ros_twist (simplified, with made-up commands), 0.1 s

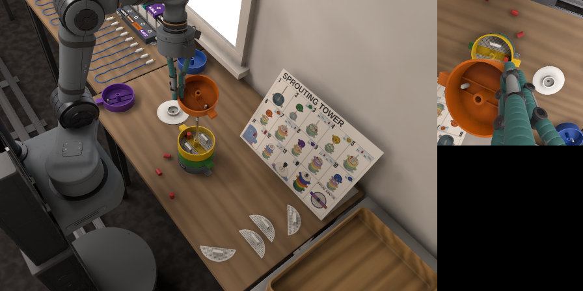R 407 41 289, -14 -21 -97, -86 50 1, 8. Base. Camera -21 -618 1092, 41 44 -80, 79 -61 8

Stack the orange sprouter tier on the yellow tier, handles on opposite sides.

twist: {linear: {x: -0.036, y: -0.063, z: -0.056}, angular: {x: -0.49, y: 0.35, z: 0.00}}
gripper: {position: 0.000}
cmd_vel: {linear: {x: 0.000, y: 0.000}, angular: {z: 0.00}}
